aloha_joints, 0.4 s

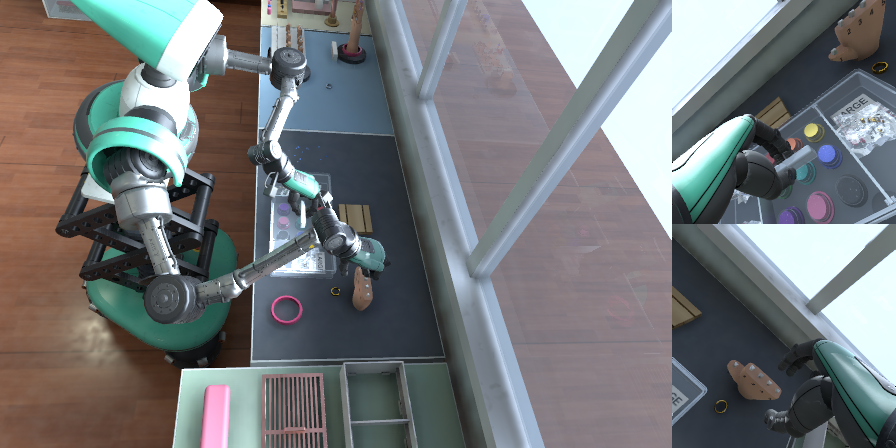R joints 58 61 -20 102 68 -83 7, 579 -341 926, 0 1 -100, 97 26 0, 54, tips 15 12 124, 24 81 125, 7 81 125, -10 40 67, -21 39 60. L joints 99 9 -93 110 46 -96 102, 448 -102 824, 3 -1 -100, -100 -3 -3, 7, tips 16 -35 124, 23 -58 125, 6 -57 125, -10 -43 56, -22 -42 51. Torso joints 152. Base. Camera 398 -930 1827, 11 62 -78, 99 0 14
[1.725, 0.163, -1.622, 1.921, 0.799, -1.674, 1.773, 0.07, 0.016, -0.035, 0.124, 0.023, -0.058, 0.125, 0.006, -0.057, 0.125, -0.010, -0.043, 0.056, -0.022, -0.042, 0.051, 1.010, 1.057, -0.352, 1.772, 1.184, -1.447, 0.128, 0.56, 0.015, 0.012, 0.124, 0.024, 0.081, 0.125, 0.007, 0.081, 0.125, -0.010, 0.040, 0.067, -0.021, 0.039, 0.060, 0.152, 0.000, 0.000, 0.000]

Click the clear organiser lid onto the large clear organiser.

[1.733, 0.165, -1.607, 1.924, 0.815, -1.687, 1.763, 0.00, 0.016, -0.049, 0.119, 0.023, -0.050, 0.123, 0.006, -0.050, 0.121, -0.010, -0.043, 0.056, -0.021, -0.041, 0.051, 1.012, 1.058, -0.351, 1.773, 1.185, -1.449, 0.129, 0.56, 0.015, 0.012, 0.124, 0.024, 0.081, 0.125, 0.007, 0.081, 0.125, -0.010, 0.040, 0.066, -0.021, 0.039, 0.060, 0.152, 0.000, 0.000, 0.000]
